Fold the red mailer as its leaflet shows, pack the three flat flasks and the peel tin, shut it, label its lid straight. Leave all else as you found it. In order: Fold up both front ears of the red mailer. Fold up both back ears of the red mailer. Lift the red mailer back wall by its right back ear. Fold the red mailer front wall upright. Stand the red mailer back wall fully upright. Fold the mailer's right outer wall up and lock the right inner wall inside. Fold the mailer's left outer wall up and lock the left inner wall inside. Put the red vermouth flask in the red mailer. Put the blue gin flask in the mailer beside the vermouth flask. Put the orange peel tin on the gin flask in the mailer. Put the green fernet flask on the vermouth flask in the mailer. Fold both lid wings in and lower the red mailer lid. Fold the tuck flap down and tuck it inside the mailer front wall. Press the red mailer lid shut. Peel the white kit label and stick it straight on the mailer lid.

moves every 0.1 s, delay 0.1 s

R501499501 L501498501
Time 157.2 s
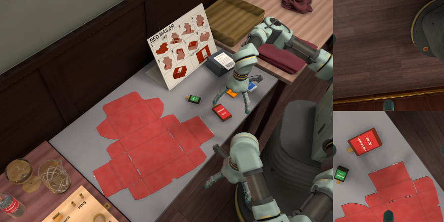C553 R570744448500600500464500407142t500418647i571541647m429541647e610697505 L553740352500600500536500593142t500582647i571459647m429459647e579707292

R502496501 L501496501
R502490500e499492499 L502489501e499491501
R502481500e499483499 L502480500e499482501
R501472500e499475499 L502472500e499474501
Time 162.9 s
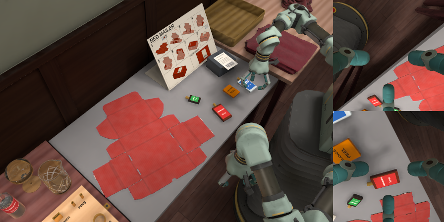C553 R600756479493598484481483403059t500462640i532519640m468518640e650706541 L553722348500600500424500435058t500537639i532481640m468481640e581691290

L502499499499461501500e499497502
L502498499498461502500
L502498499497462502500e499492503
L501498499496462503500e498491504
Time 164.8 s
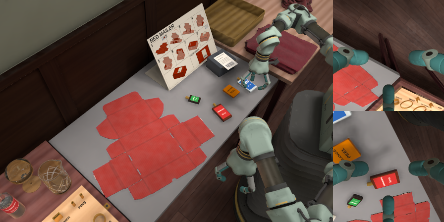C553 R600756479493598484481483403059t500462640i533519640m467519640e651706541 L553721346495599487545490411059t500538640i533481640m467481640e582683291

hold
hold
hold
Le501496500
Le503490500
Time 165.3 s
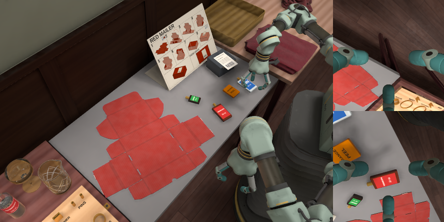C553 R600756479493598484481483403059t500462640i533519640m467519640e651706541 L554721346495599487545490411059t500538640i533481640m467481640e582683291

R502499500 Le505486500
Le506484500
Le506485500
Le506484501
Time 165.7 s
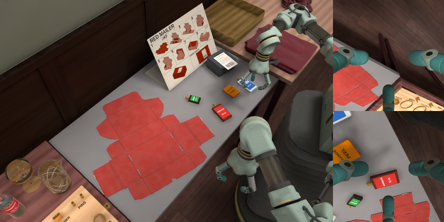C553 R600756479493598484481483403059t500462640i533519640m467519640e651706541 L554721346495599487545490411059t500538640i533481640m467481640e584678291

Le506484501
Le506483502
hold
hold
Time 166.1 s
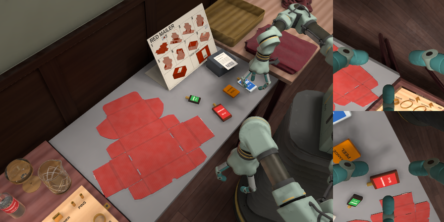C553 R600756479493598484481483403059t500462640i533519640m467519640e651705541 L554721346495599487545490411059t500538640i533481640m467481640e587672291

hold
L501499500
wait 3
Re500490501
Re501481500
Re501476500
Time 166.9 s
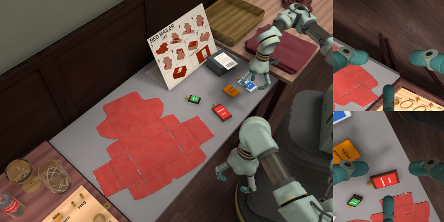C553 R600756479493598484481483403059t500462640i533519640m467519640e651702541 L554721346495599487545490411059t500538640i533481640m467481640e587672291

Re500477499
Re501478499
Le500497502
hold
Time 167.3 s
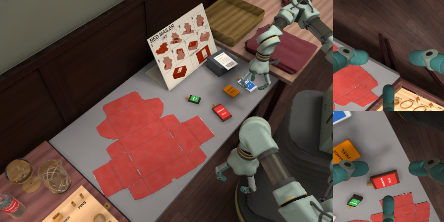C553 R600756479493598484481483403059t500462640i533519640m467519640e651694541 L554721346495599487545490411059t500538640i533481640m467481640e587672291

hold
hold
hold
hold
B500502499
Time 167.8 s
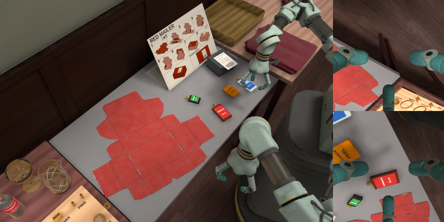C553 R600756479493598484481483403059t500462640i533519640m467519640e651694541 L554721346495599487545490411059t500538640i533481640m467481640e587672291

B501506496
B503513492
B505520487
B506528482
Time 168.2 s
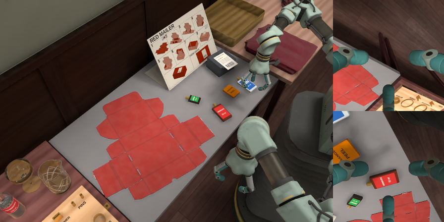C553 R599756477492598484478483404059t500462640i533519640m467519640e652694537 L549721345494599487543490410059t500538640i533481640m467481640e582672289

B508534478
B510540475
B511546471
B512551467
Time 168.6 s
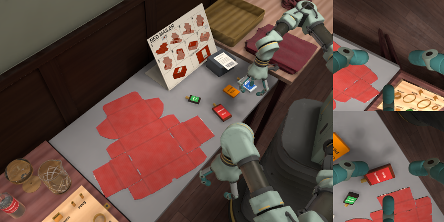C553 R595756467491598485471483406059t500462640i533519640m467519640e652694525 L534721340493599487535490407059t500538640i533481640m467481640e564672282

B513556464
B515560462
B516563460
B516565458
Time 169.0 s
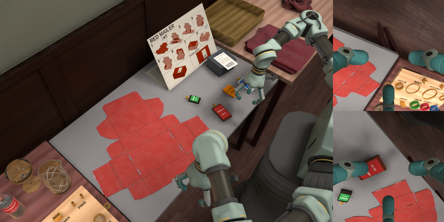C553 R587756454490598486460483410059t500462640i533519640m467519640e651694506 L512721334492599488525490404059t500538640i533481640m467481640e537671274

B517568457
R501499500 B517569456
B518570455
B517570455
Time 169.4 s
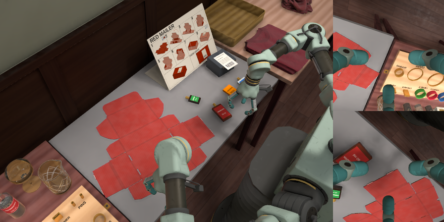C553 R578756442488598487450483415059t500462640i533519640m467519640e646694484 L490721332491599489513490401059t500538640i533481640m467481640e504671269

B517569456
B517567457
B517565458
B515562460
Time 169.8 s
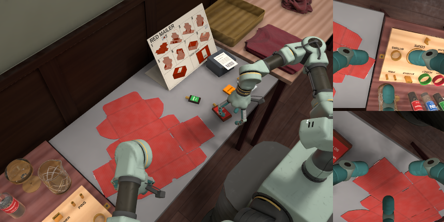C553 R565756429487598489438483423059t500462640i533519640m467519640e640694463 L462721332490599491499490400059t500538640i533481640m467481640e470671268

B514558463
B513554466
B512549469
B511544472
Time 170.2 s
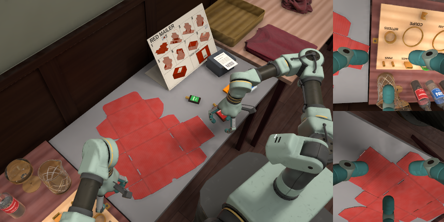C553 R556756422486598490432483429059t500462640i533519640m467519640e632694447 L445721335489599492491490401059t500538640i533481640m467481640e444671271

B509538476
B507532480
B505525484
B504518488
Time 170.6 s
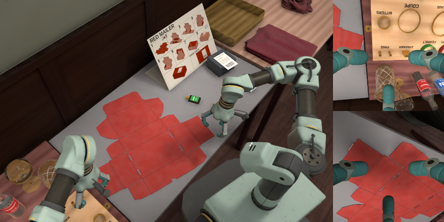C553 R549756418485599491428483433059t500462640i533519640m467519640e627694438 L433721337488599492484490402059t500538640i533481640m467481640e428671273

B503511493
hold
hold
hold
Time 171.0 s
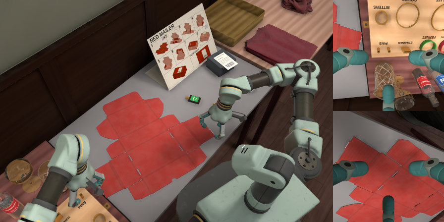C553 R548756417485598491427483434059t500462640i533519640m467519640e626694436 L430721338488599492483490402059t500538640i533481640m467481640e425671274

hold
hold
hold
hold
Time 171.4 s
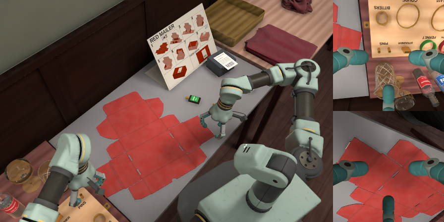C553 R548756417485598491427483434059t500462640i533519640m467519640e625694436 L431721338488599492483490402059t500538640i533481640m467481640e425672274

hold
hold
R499505498500501500500t500502498i496498494m504498494 L505505502500502499500t500498498i496502494m504502494
R496512497499502500500t500506493 L508513505501505498500t500494493
R492522495499503501500i496498494m504498494 L512523509501509496500i496502494m504502494
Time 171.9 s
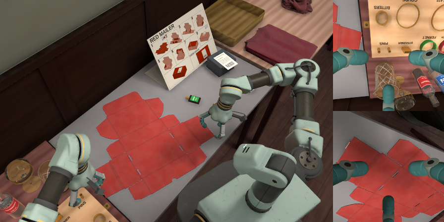C553 R547758417485598491426483435053t500465637i529517636m471517636e624695436 L432723339489599493481491402053t500535637i529483635m471483635e424673275

R489528495498505501500t500503496i496498497m504498497 L514529513502511495500t500497496i497502497m503502497
R488533494498505501500t500500499 L516533515502512495500
R487534494498505501500t500500499i498499499m502499499 L517534515503513495500
R487534493499505501500t500501500 L517535514503513495500t500499500
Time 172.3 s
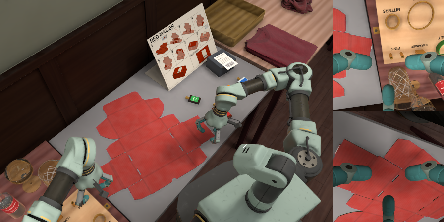C553 R543768415484598490423481439046t500468633i526515633m474515633e620703438 L436734344494600495468494406047t500532633i527485633m473485633e422678279

R487533493499506501500t500501501i498499499m502499499 L517535514503513495500t500499501i497502499m503501499
R487533493498506501500t500504501i493496497m507496497 L518534514503513495500t500495499i491505496m509505496
R488532494498505501500t500501500i499499500m501499500e486522500 L518534515504513495500t500500499i498501499m502501499e496512516
R490527495498504501500t500504497i495497498m505497498 L517534515504513495500t500496497i495503498m505503498
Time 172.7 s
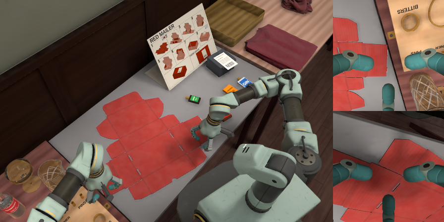C553 R537781413482598489419479445039t500470634i523513631m477513631e614713438 L443747349500600499452499412037t500529633i522487631m478487631e420684284

R493519496499503501500t500500499i504502502m496502502 L517534514504513495500t500501500i505497502m495498502
R497510497 L517534514504513495500m496498502
L517534514504513496500
L517535515505513496500
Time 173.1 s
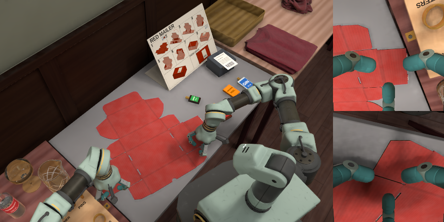C553 R535788412481597488417477449041t500471632i525514632m475514632e612716438 L449761355507600503438507422042t500530632i525486632m475486632e419689290

Rt500499500 L517535515505513496500
L517534515505513496500
L517534514505512496500
L517534514505512497500e500518521
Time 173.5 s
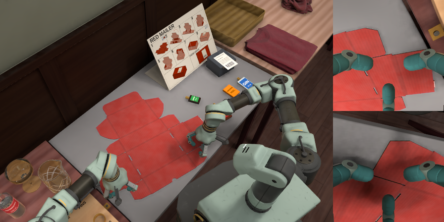C553 R535788412481597488417477448043t500470632i526515633m474515633e612716438 L455774361513599507426514434044t500530633i526485632m475485632e418697297

L516533514505512497500
L514528512505511497500
L510521509504508498500
L506511504
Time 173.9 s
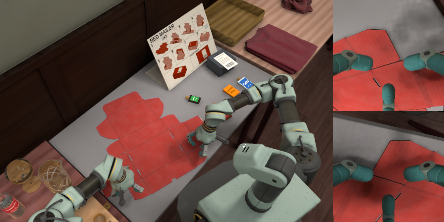C553 R535788412481597488417477448044t500470632i526515633m474515633e612716438 L462787366519598511418522448044t500530633i526485632m475485632e418703303

hold
hold
hold
hold
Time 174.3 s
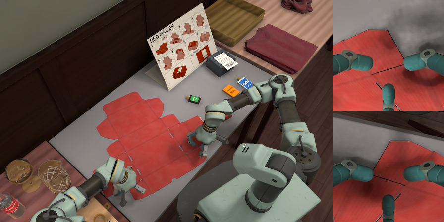C553 R535788412481597488417477448044t500470632i526515633m474515633e612716438 L462788367519598512417522449044t500530633i526485632m475485632e418704303

R500503500 L501503500
R500508499 L502507500
R500512499 L503511499
R500513499 L502512499
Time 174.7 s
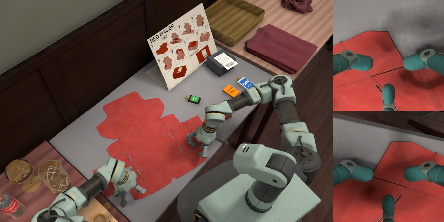C553 R535791412481597488417477448044t500470632i526515633m474515633e612718438 L462791367519598512417522448044t500530633i526485632m475485632e418706304

R500510499 L502510498
R500506499 L501507499
hold
R501501499
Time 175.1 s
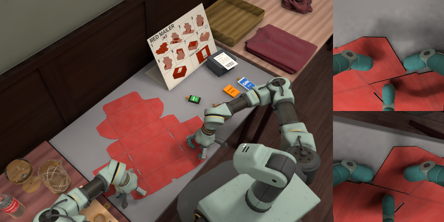C553 R534794412481597488417477448043t500470632i526515633m474515633e611720438 L463794367519598512417522449043t500530632i526485632m475485632e419708305

R501500499
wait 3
R501500499 L501500500
R501501499t500500501
L501501499
hold
R500501499 Lt500501501
Rt500499502 L501500500500500499500
hold
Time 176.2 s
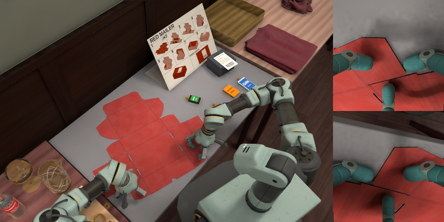C553 R534794412481598488417478448043t500471632i526515633m474515633e611720438 L463794367519598512417522448043t500529632i526485632m475485632e419708305

hold
R499501498t500498502 L503501500
R497501497 L504501501
R495500496 L506500503t500501502
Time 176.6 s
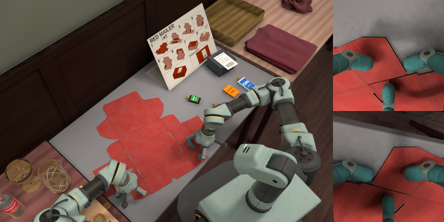C553 R534794411481598488417478448043t500470633i526515633m474515633e611720438 L463794367519598512417522448044t500530632i526485632m475485632e419708305

R494499495 L507498504
R495495495t500499501 L507494503
R496490496 L506490502
R495484496 L507484502e500490504
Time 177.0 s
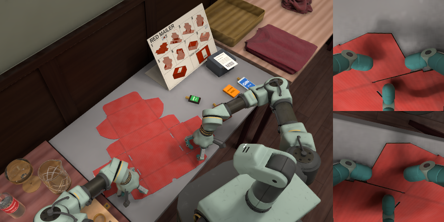C553 R532793410481598488417478449046t500467634i526515633m474515633e609720438 L465793368519598511417522448046t500533635i526485632m475485632e419707307

R494478495t500503499 L508478503
R491475493t500505498 L511475505t500496498
R488475491t500507497e485484503 L514475508t500493497
R484477489t500509497e479486502 L518477510t500491496
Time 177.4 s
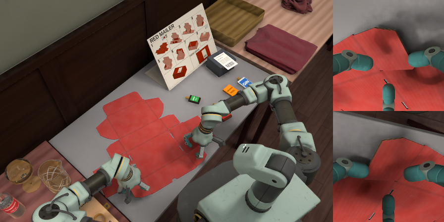C553 R530785409481598488417478449048t500463635i526515633m474515633e606715439 L467785370519598511417522448048t500537635i526485632m475485632e419703308

R480480487t500510496 L521480512t500489496
R477486485t500511497 L524486514t500489496
R475492484t500510498 L525492515501501498500t500491498
R476499484498500503500t500505501 L526499516502500497500t500495501
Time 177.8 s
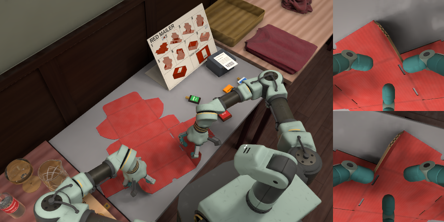C553 R523778404481598489417478448040t500475628i526515633m474515633e597712439 L474778374519598512417522448040t500525628i526485632m475485632e421699316

R476504484497500504500t500500504 L525504515503500496500t500500504
R477508485496500506500t500496505 L524508515504500494500t500504505
R479511485495500508500t500493507 L523511514505500492500t500507507
R480512486494500510500t500494504 L521511513506500490500t500505503e502520504
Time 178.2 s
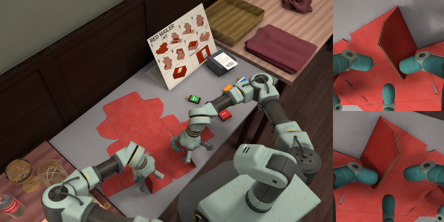C553 R514781399476596484419471450041t500474632i526515633m474515633e591717438 L483781380525596515419529449041t500526632i526485632m474485632e423704321

R482513487494500511500t500495503 L520513511507500490500t500505502e501522500
R485516488494500510500t500496501 L518516509507500490500e501524498
R487517490494500509500t500497500 L515518507506500491500t500503501
R491515493496500507500 L510514505505500494500
